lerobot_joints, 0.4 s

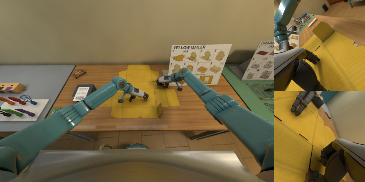R joints 51 22 -42 46 84 -55 -80, 594 -192 2, 17 5 -98, 32 94 10, 7, tips 15 17 107, 20 34 76, 6 44 74. L joints 43 14 -55 78 61 -61 -45, 453 -13 15, 4 -2 -100, -8 100 -2, 96, tips 15 10 122, 21 -103 125, 4 -103 125. Torso joints 347. Base. Head 0 55. Camera 125 0 593, 58 0 -82, 0 -100 0
{"right_j1.pos": 51.1, "right_j2.pos": 22.0, "right_j3.pos": -42.2, "right_j4.pos": 45.7, "right_j5.pos": 83.9, "right_j6.pos": -54.8, "right_j7.pos": -79.8, "right_grip.pos": 7, "right_thumb_x.pos": 15.2, "right_thumb_y.pos": 16.8, "right_thumb_z.pos": 106.7, "right_index_x.pos": 19.6, "right_index_y.pos": 33.5, "right_index_z.pos": 76.3, "right_middle_x.pos": 6.2, "right_middle_y.pos": 43.9, "right_middle_z.pos": 73.8, "left_j1.pos": 43.0, "left_j2.pos": 13.7, "left_j3.pos": -54.9, "left_j4.pos": 78.4, "left_j5.pos": 61.4, "left_j6.pos": -61.3, "left_j7.pos": -44.7, "left_grip.pos": 100, "left_thumb_x.pos": 15.1, "left_thumb_y.pos": 10.3, "left_thumb_z.pos": 122.2, "left_index_x.pos": 21.2, "left_index_y.pos": -102.6, "left_index_z.pos": 124.7, "left_middle_x.pos": 4.1, "left_middle_y.pos": -103.5, "left_middle_z.pos": 125.0, "t1.pos": 347.4, "forward.pos": 0.0, "left.pos": 0.0, "turn_left.pos": 0.0, "pan.pos": -0.1, "tilt.pos": 54.8}

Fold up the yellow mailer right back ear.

{"right_j1.pos": 50.7, "right_j2.pos": 24.4, "right_j3.pos": -41.7, "right_j4.pos": 54.2, "right_j5.pos": 83.4, "right_j6.pos": -56.4, "right_j7.pos": -73.5, "right_grip.pos": 7, "right_thumb_x.pos": 15.7, "right_thumb_y.pos": 17.1, "right_thumb_z.pos": 106.3, "right_index_x.pos": 19.7, "right_index_y.pos": 33.5, "right_index_z.pos": 76.3, "right_middle_x.pos": 6.2, "right_middle_y.pos": 43.8, "right_middle_z.pos": 73.7, "left_j1.pos": 42.6, "left_j2.pos": 13.3, "left_j3.pos": -55.4, "left_j4.pos": 76.5, "left_j5.pos": 61.0, "left_j6.pos": -60.9, "left_j7.pos": -45.1, "left_grip.pos": 87, "left_thumb_x.pos": 16.6, "left_thumb_y.pos": 4.4, "left_thumb_z.pos": 123.3, "left_index_x.pos": 21.2, "left_index_y.pos": -102.7, "left_index_z.pos": 124.7, "left_middle_x.pos": 3.2, "left_middle_y.pos": -97.0, "left_middle_z.pos": 127.3, "t1.pos": 346.8, "forward.pos": 0.0, "left.pos": 0.0, "turn_left.pos": 0.0, "pan.pos": -0.1, "tilt.pos": 54.8}
